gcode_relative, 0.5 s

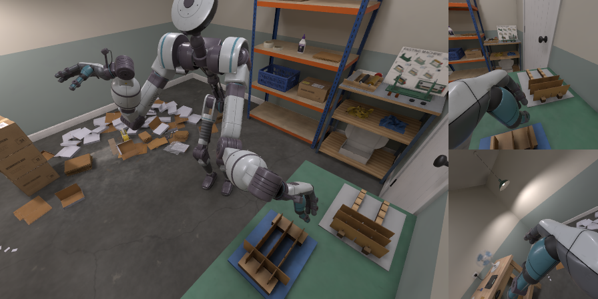R 610 -407 443, 92 -33 -22, -32 -94 7, 119, tips 21 -14 152, 30 130 154, 6 130 155. L 686 687 136, 16 48 -86, 94 -34 -2, 15, tips 21 -40 153, 30 -76 155, 6 -75 155. Base. Camera 1141 563 793, -68 -29 -67, -37 93 -3

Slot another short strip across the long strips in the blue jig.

T2 G91 G1 X-78.5 Y91.1 Z-1.8 A-0.6 B-0.4 C-1.5 S15.5
